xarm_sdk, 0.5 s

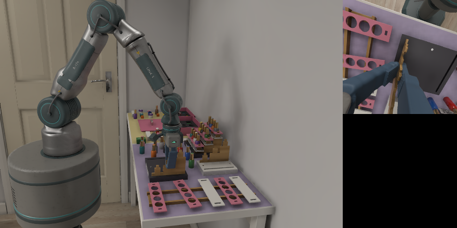R 356 -317 835, 0 -1 -100, 37 93 -1, 4. Base. Camera -150 -1065 1305, 54 80 -28, 83 -55 3
arm.set_servo_cartesian([355.9, -316.9, 834.7, -179.6, 0.2, 158.0])
arm.set_gripper_position(36)
base.move(0.0, 0.0, 0.0)

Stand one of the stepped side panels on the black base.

arm.set_servo_cartesian([355.8, -315.8, 834.6, -179.4, 0.6, 158.0])
arm.set_gripper_position(131)
base.move(0.1, 0.0, 0.0)
